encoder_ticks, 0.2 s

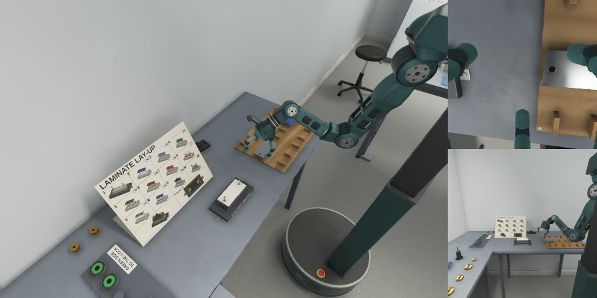R joints -34 10 108 27 -70 141, 432 298 95, 20 18 -96, -29 -93 -23, 103, tips 0 -60 153, 51 30 153, -52 30 153. Torso joints 811. Base. Camera -84 947 934, 52 -46 -72, -66 -75 -1
1664,2166,3273,2350,1246,3655,103,0,-60,153,51,30,153,-52,30,153,811,0,0,2048

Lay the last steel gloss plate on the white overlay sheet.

1735,2204,3238,2362,1129,3636,103,0,-60,153,51,30,153,-51,30,153,811,0,0,2048
